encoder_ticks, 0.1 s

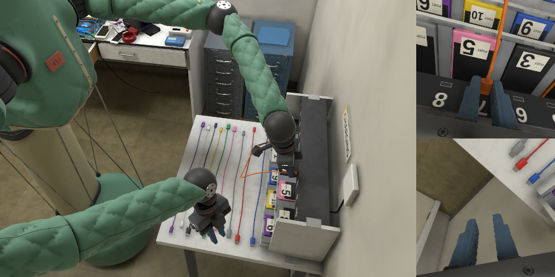R joints 103 57 -124 113 -113 67 -84, 747 -368 164, 25 -17 -95, 55 84 0, 21. L joints 83 11 -93 75 -113 77 -111, 935 -118 194, 31 1 -95, -3 100 0, 15. Torso joints 792. Base. Camera 842 -772 1080, -17 63 -76, 97 23 -3
3222,2696,637,3337,768,2809,1093,21,2997,2176,988,2896,768,2920,780,15,792,0,0,2048

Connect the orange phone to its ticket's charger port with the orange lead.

3223,2697,637,3338,767,2809,1093,21,2997,2176,988,2898,768,2922,782,30,792,0,0,2048
